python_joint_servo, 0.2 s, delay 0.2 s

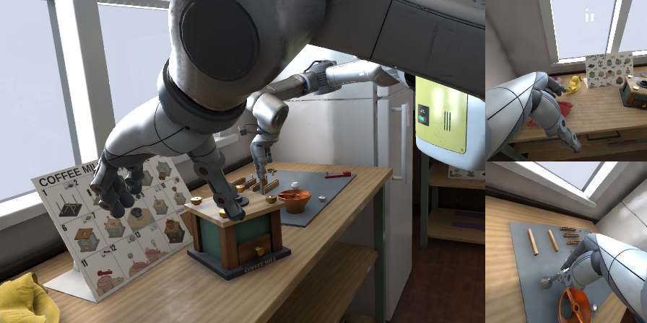R joints 38 79 -45 120 -130 107 -57, 464 -435 131, 0 0 -100, 21 -98 0, 0, tips 17 39 134, 19 58 135, 7 48 74, -11 44 66. L joints 23 79 0 105 110 -67 12, 582 418 343, -9 -50 -86, -94 33 -10, 104, tips 9 10 133, 25 -112 135, 6 -113 135, -11 -113 131. Torso joints 751. Base. Camera 514 845 473, 0 -97 -23, -100 2 -8
right.servo_j([0.660, 1.373, -0.782, 2.102, -2.266, 1.870, -0.994])
right.gripper.move(0.000)
right.move_thumb(0.017, 0.039, 0.134)
right.move_index(0.019, 0.058, 0.135)
right.move_middle(0.007, 0.048, 0.074)
right.move_ring(-0.011, 0.044, 0.066)
left.servo_j([0.394, 1.385, 0.005, 1.829, 1.920, -1.177, 0.216])
left.gripper.move(0.104)
left.move_thumb(0.009, 0.010, 0.133)
left.move_index(0.025, -0.112, 0.135)
left.move_middle(0.006, -0.113, 0.135)
left.move_ring(-0.011, -0.113, 0.131)
torso.move(0.751)
base.move(0.000, 0.000, 0.000)

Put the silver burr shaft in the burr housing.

right.servo_j([1.123, 1.284, -1.158, 1.980, -1.918, 2.013, -0.550])
right.move_thumb(0.018, 0.053, 0.130)
right.move_index(0.020, 0.045, 0.130)
right.move_middle(0.007, 0.048, 0.070)
right.move_ring(-0.011, 0.045, 0.061)
left.servo_j([0.384, 1.381, 0.005, 1.832, 1.916, -1.171, 0.212])
torso.move(0.757)
